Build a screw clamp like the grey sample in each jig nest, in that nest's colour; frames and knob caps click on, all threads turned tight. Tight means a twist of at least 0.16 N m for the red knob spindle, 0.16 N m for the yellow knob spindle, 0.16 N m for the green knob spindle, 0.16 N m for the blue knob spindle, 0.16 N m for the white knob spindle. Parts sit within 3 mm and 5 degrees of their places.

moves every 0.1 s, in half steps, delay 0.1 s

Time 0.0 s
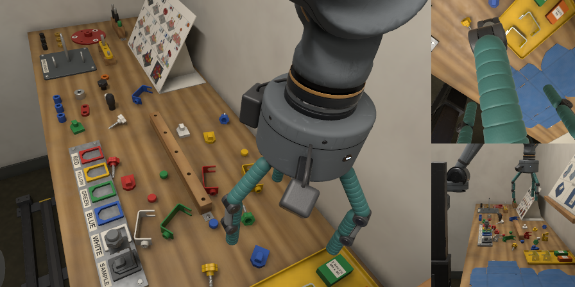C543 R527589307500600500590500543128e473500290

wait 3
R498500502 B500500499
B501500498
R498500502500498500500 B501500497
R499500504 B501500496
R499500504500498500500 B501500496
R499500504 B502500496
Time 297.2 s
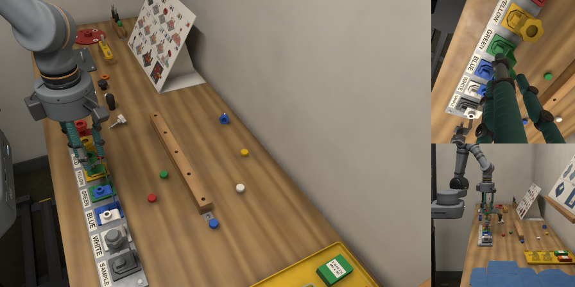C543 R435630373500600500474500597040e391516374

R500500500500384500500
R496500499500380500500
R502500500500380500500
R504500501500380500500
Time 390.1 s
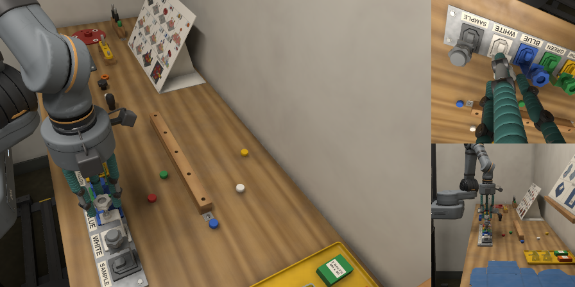C543 R451627341500600500400500490040e411517365

R500500500500380502500
R500500500500380500500
R498500500500380500500
R498500500500380500500
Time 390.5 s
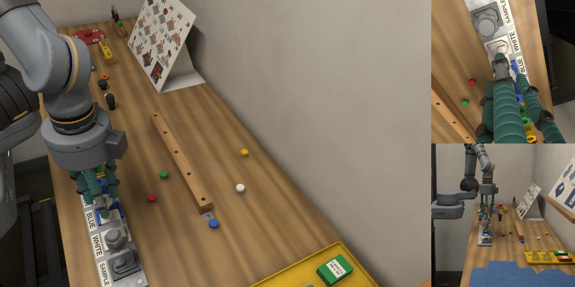C543 R451627341500600500445500416040e411517365

R500500500500380502500
R502500500500380502500
R502500500500380500500
R500500500500382500500
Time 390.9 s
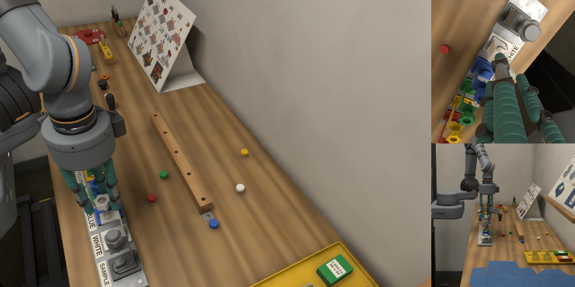C543 R451627341500600500542500409040e411517365

R498500500500386500500e496506503
R500500500500400500487
R500500500500440500500
R500500500500480500500
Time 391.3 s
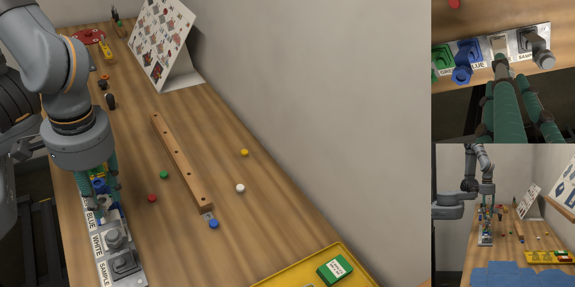C543 R451627341501600500589499454038e411517365

R500500500
hold
hold
R500500500500506500495
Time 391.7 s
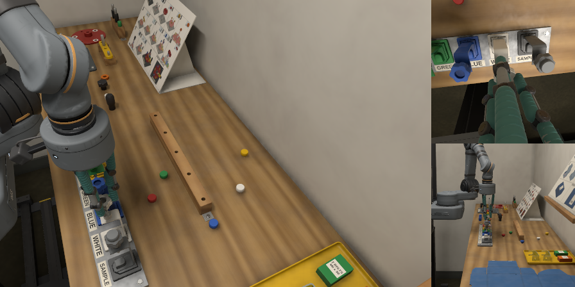C543 R451627341500600500590500457030e411517365

R500500500500542500500
R500500500500580500500
R500500500500604500500
R500500500500614500500
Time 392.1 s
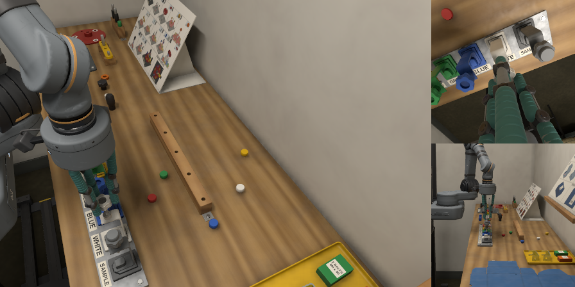C543 R451627341500600500558499419030e411517365

R500500500500618500500
R500500500502618500500
R500500500502618500500
R500500500500618500500
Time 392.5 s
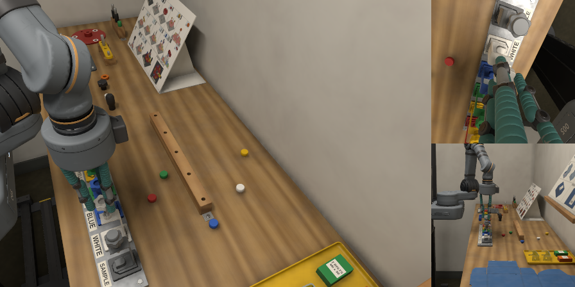C543 R451628341500600500484500401030e411517365

R500500500500618500500
R500500500500618498500
R500500500500620498500
R500500500500618498500
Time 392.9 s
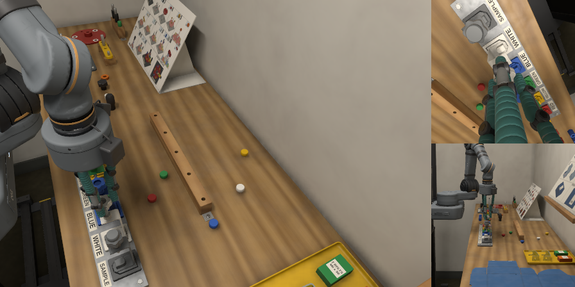C543 R451628341500600500414500449030e411517365

R502500500500618500500
R502500500500618500500
R500500500500618498500
R500500500500618498500
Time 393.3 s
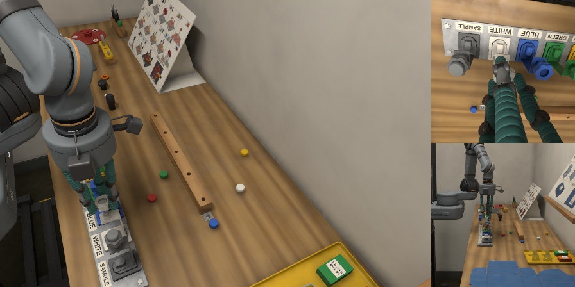C543 R451628341499600500406499534030e412517364

R500500500498620498500
R502500500498620500500
R500500498500618500500
R500500498500616500500
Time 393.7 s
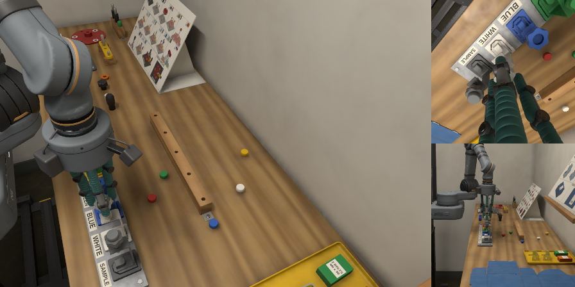C543 R451628341500600500478500597030e412517364

R500500500500610500500
R500500500498598500510
R500500500498562500500
R500500500500526500500
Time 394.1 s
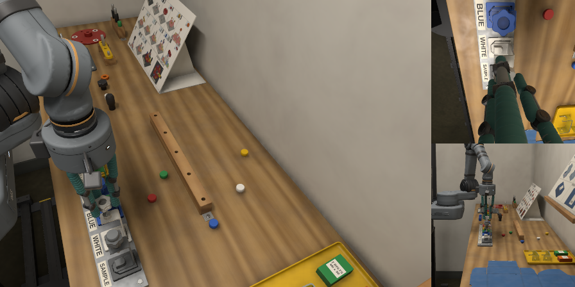C543 R451628341500600500541500591034e412517364

R500500500500506500500
hold
hold
hold
hold
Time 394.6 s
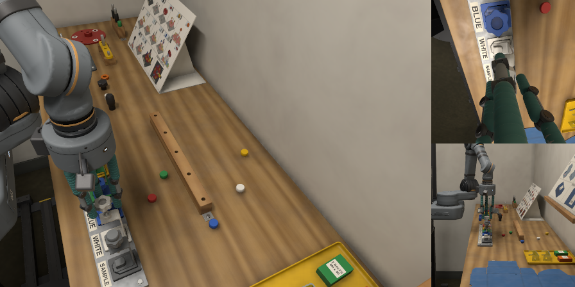C543 R451628341500600500546500589040e412517365

R500500500500458500500
R500500500500414500500
R500500500500392500500
R500500500500384500500
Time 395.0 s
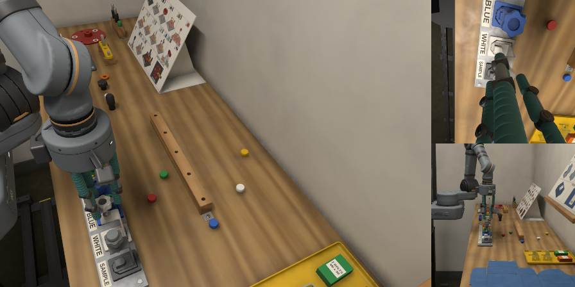C543 R451628341500600500507500600040e412517365

R500500500500380500500
R500500500500380500500
R500500500500380500500
R500500500500380500500
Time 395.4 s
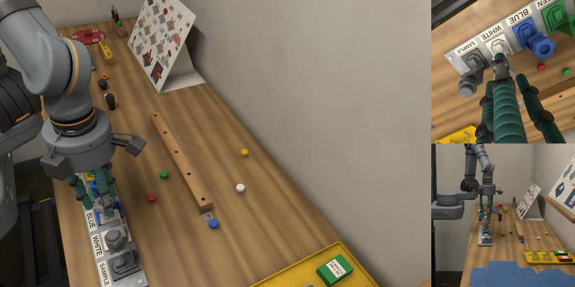C543 R451628341500600500419500559040e411517365

R500500500500380500500
R500500500500380500500
R500500500500380500500
R500500500500380500500
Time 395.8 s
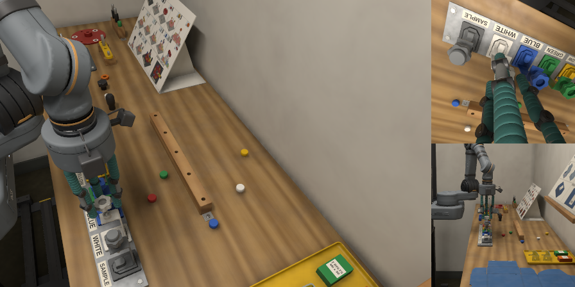C543 R451628341500600500401500485040e411517364

R500500500500380502500
R500500500500380502500
R500500500500380500500
R500500500500382500500e499504506
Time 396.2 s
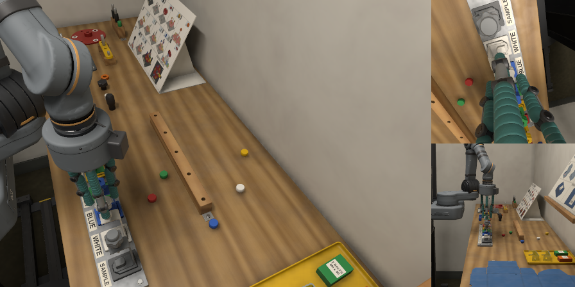C543 R451628341500600500450500413040e412517364

R500500500500380500500
R498500500500380500500
R502500498500380500500
R502502498500380500500
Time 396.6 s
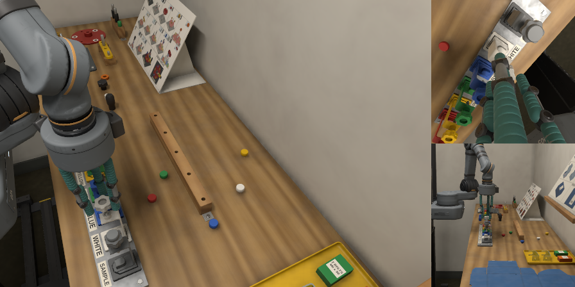C543 R451628341500600500536500407040e411517365

R500500500500386500500
R498500502498402500487
R500500500498440500500
R500500500
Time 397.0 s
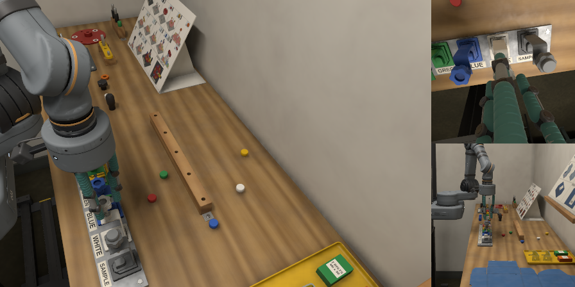C543 R451628341500600500591500458039e411517365

hold
hold
hold
R500500500500506500493
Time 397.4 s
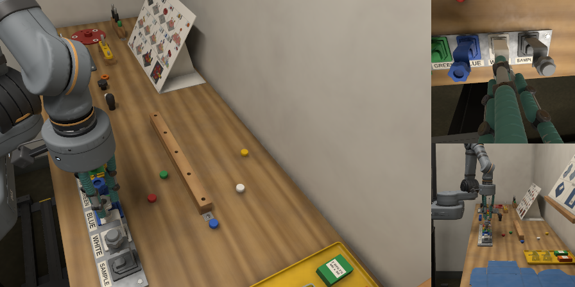C543 R451628341500600500592499462032e411517365

R500500500500542500504
R500500500500582500500
R500500500502606500500
R500500500502614500500
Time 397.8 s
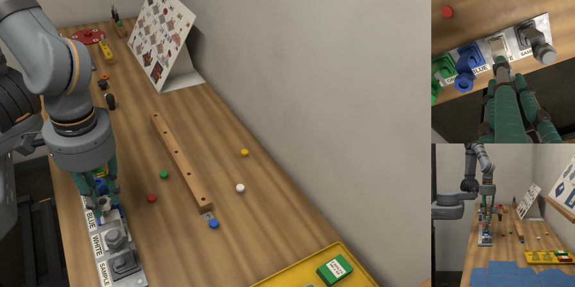C543 R451629341500600500562500421031e411517365

R500500500500620500500
R500500500500620500500
R500500500500618500500
R500500500500620498500
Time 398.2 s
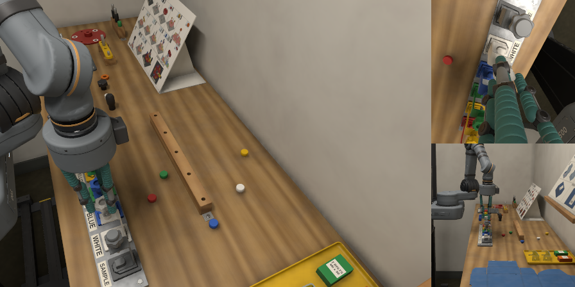C543 R451629341500600500488500401031e412517364

R500500500500618498500
R500500500500620498500
R500500500500620500500
R502500500500620500500
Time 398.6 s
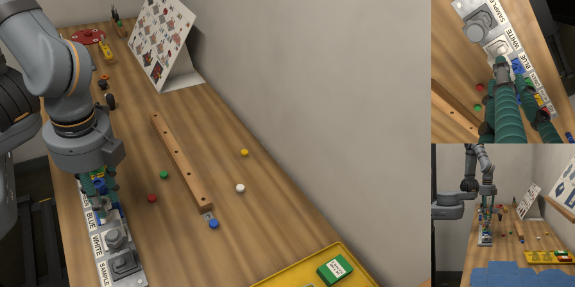C543 R451629341500600500416500446031e412517364

R500500500500620498500
R500500500500618498500
R500500500500618498500
R502500500500620500500
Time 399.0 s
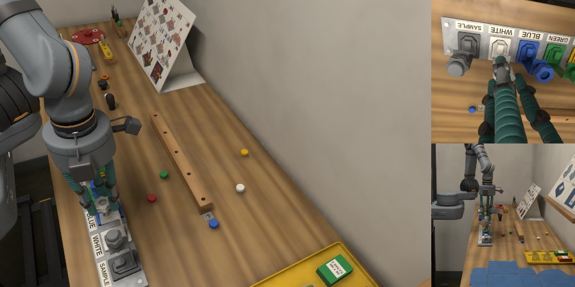C543 R451629341500600500405500532031e412518364

R502500500500620500500
R500500500500620500500
R500500500500620498500
R500500500500618498500
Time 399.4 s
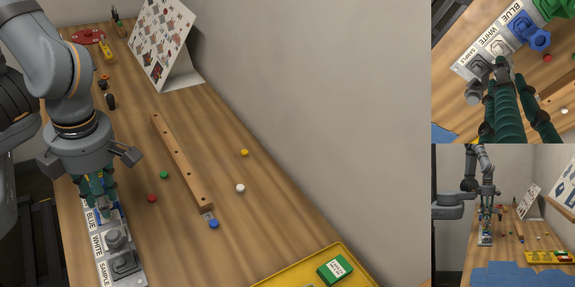C543 R451629341500600500465500594031e412518364

R500500500500612500500
R500500500500600500510
R500500500500562500509
R500500500500524500500
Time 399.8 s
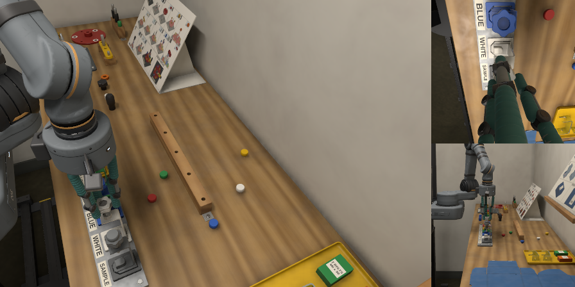C543 R451630341500600500541500591035e412518364

R500500500500506500500
hold
hold
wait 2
R500500500500458500500
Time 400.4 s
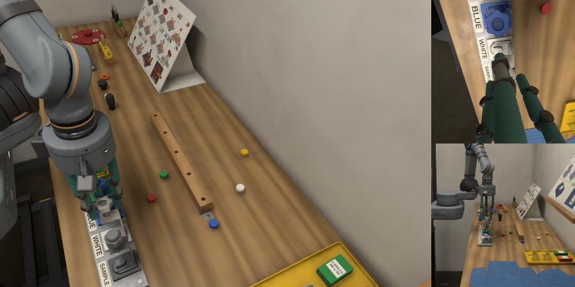C543 R451629341500600500545500589040e412518364

R500500500500414500500
R500500500500392500500
R500500500500384500500
R500500500500382500500
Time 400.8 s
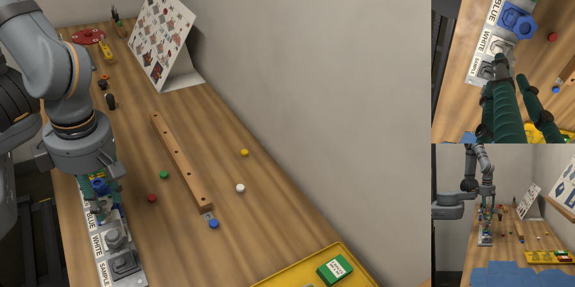C543 R451629341500600500484500599040e412518364

R500500500500380500500
R500500500500380500500
R500500500500380500500
R500500500500380500500
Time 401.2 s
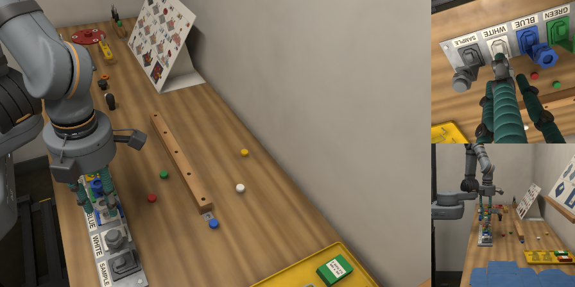C543 R451629341500600500413500550040e412517364

R500500500500380500500
R500500500500380500500e499504504
R500500500500378500500
R498500500500380500500
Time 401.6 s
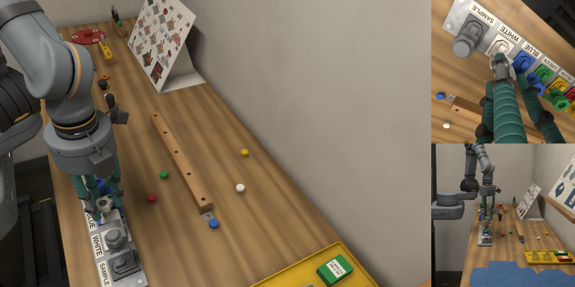C543 R451630341500600500412500453040e412518364

R500500498500380500500
R502502498500380500500
R500500500500380500500
R498500502500380500500
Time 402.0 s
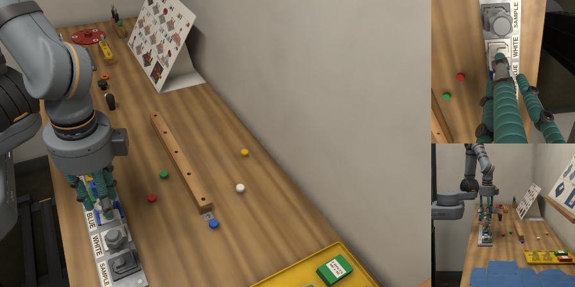C543 R451630341500600500471500404040e412518364

R500500500500380500500
R500500500500380500500
R500500500500380500500
R500500500498386500500
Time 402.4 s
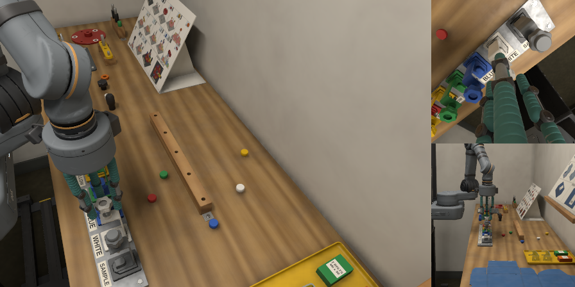C543 R451630341500600500557500418040e412518364

R500500500498402500487
R500500500500440502500
hold
R500500500500498500500
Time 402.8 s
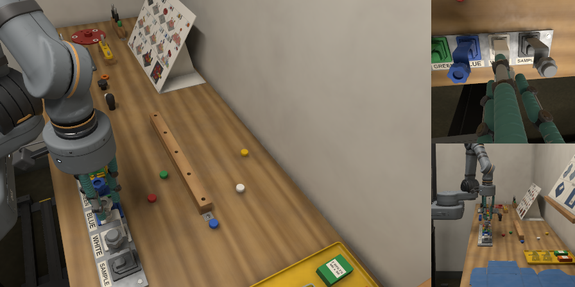C543 R451630341500600500593500463034e412517364

R500500500
hold
R500500500500508500495
R500500500500542500500
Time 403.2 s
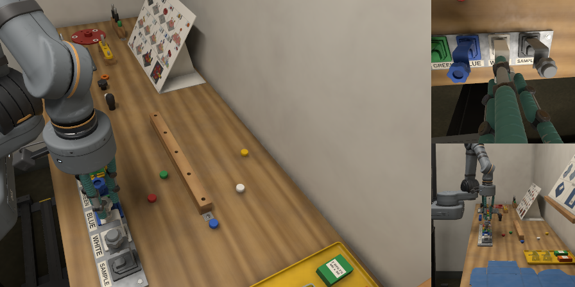C543 R451630341500600500593500462031e412517364

R500500500500580500500
R500500500500606500500
R500500500500616500500
R500500500500620500500
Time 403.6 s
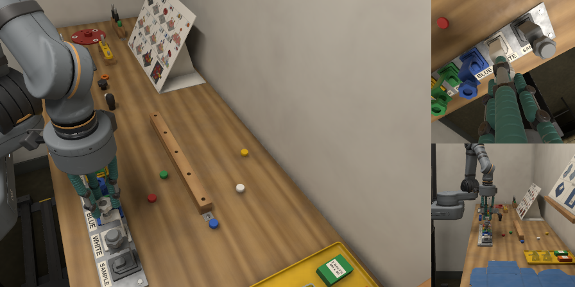C543 R451630341500600500543500410030e412518364

R500500500500620500500
R500500500500618498500
R500500500500618498500
R500500500500620500500
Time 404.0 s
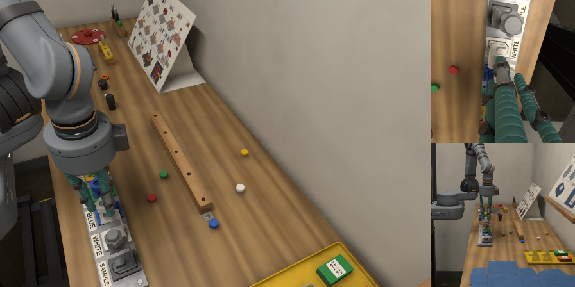C543 R451630341500600500458500409030e412518364

R502500498500622500500
R500500498500620500500
R500500500500620498500
R500500500498618498500
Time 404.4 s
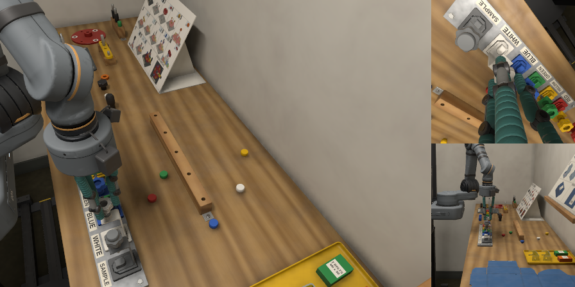C543 R451630341500600501406500466030e413518364

R500500500498620500500
R502500500500620500500
R500500498500620500500
R500500500500620500500
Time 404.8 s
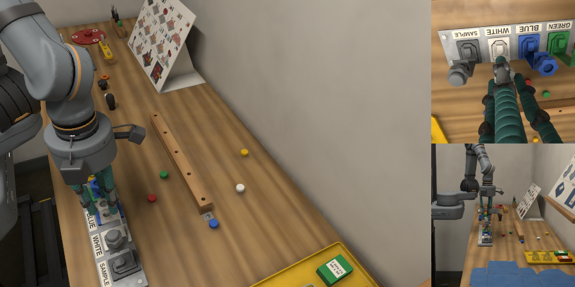C543 R451630341500600500415500552030e413518364

R500500500498620500500
R500500500498620500500
R500500500500618498500
R500500498500612498500
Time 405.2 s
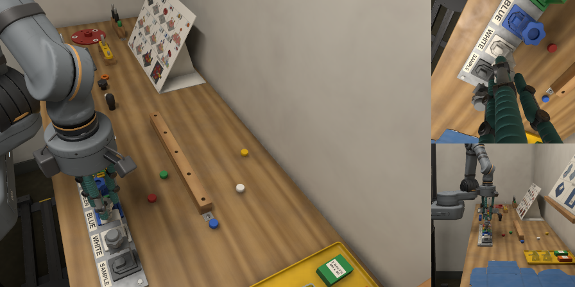C543 R451631341500600500487500599030e413518364

R500500500500600500510
R500500500500562500500
R500500500500526500500
hold
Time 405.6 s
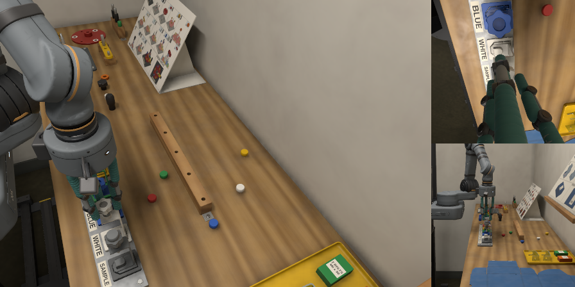C543 R451631341500600500544500590039e413518364

hold
hold
hold
R500500500498458500500
R500500500498414500500
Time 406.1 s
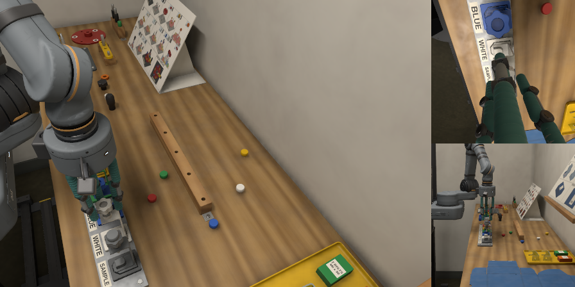C543 R451631341500600500542500591041e413518364

R500500500500392500500
R500500500500384500500
R500500500500380500500
R500500500500380502500
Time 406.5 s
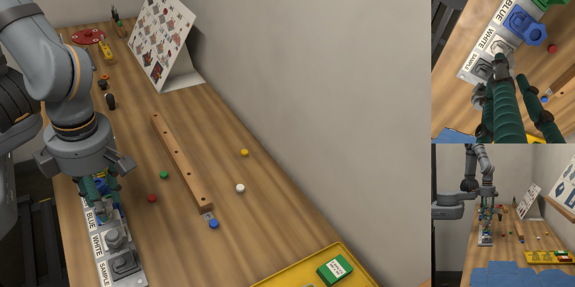C543 R451631341500600500463501593041e413518364

R500500500500380502500
R500500500500380500500
R500500500500380500500
R500500500500380500500e497504505
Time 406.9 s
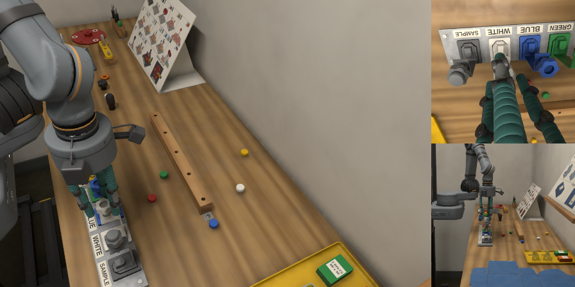C543 R451631341500600499402500518041e413517364

R500500500500380500500
R498500500500380500500
R502500498500380500500
R502500500500380502500
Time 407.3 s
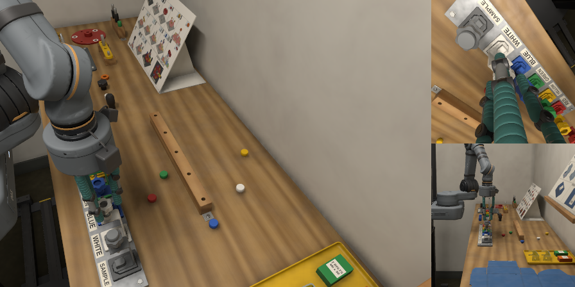C543 R451631341501600500418500443041e412518364

R500500502500380502500
R498500500500380500500
R500500498500380500500
R500500500500378500500
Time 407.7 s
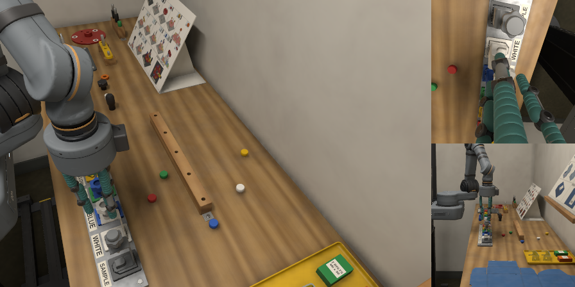C543 R451631341500600500504500400041e413518364

R500500500500378500500
R500500500500382500500
R500500500500388502500
R500500500500402502486
